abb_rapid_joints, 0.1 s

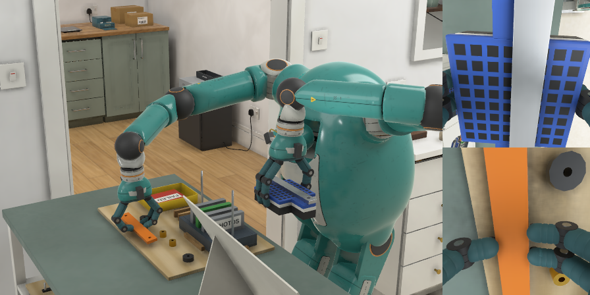R joints 89 29 -74 54 89 -87 -136, 574 -89 22, -7 0 -100, -100 2 7, 23, tips 0 -23 129, 12 17 130, -12 17 130. L joints 104 89 -78 125 107 -86 57, 370 269 201, 6 -1 -100, -100 2 -6, 95, tips 0 58 146, 12 -54 147, -12 -54 147. Torso joints 477. Base. Camera 1219 1401 797, -49 -81 -32, -86 52 0
T_ROB_R: MoveAbsJ [89.3,28.7,-73.8,54.2,88.7,-86.6,-136.0], vmax, fine, tool0;
T_ROB_R: g_MoveTo 23.1;
T_ROB_R: Set_thumb [0.0,-23.4,129.3];
T_ROB_R: Set_index [11.5,16.7,130.3];
T_ROB_R: Set_middle [-11.5,16.8,130.0];
T_ROB_L: MoveAbsJ [103.7,89.3,-77.7,125.0,107.4,-86.0,56.7], vmax, fine, tool0;
T_ROB_L: g_MoveTo 95.1;
T_ROB_L: Set_thumb [0.0,58.0,145.6];
T_ROB_L: Set_index [11.5,-54.3,146.6];
T_ROB_L: Set_middle [-11.5,-54.1,146.6];
Set_torso [477.3];
Set_base [0.0,0.0,0.0];

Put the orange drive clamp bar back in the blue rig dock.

T_ROB_R: MoveAbsJ [92.9,30.4,-73.7,55.4,91.6,-89.8,-135.4], vmax, fine, tool0;
T_ROB_R: g_MoveTo 7.4;
T_ROB_R: Set_thumb [0.0,-16.4,126.5];
T_ROB_R: Set_index [11.5,11.0,128.3];
T_ROB_R: Set_middle [-11.5,11.0,128.0];
T_ROB_L: MoveAbsJ [103.6,89.2,-77.8,124.9,107.4,-86.0,56.6], vmax, fine, tool0;
T_ROB_L: g_MoveTo 80.5;
T_ROB_L: Set_thumb [0.0,45.0,146.5];
T_ROB_L: Set_index [11.5,-45.4,146.9];
T_ROB_L: Set_middle [-11.5,-44.0,147.5];
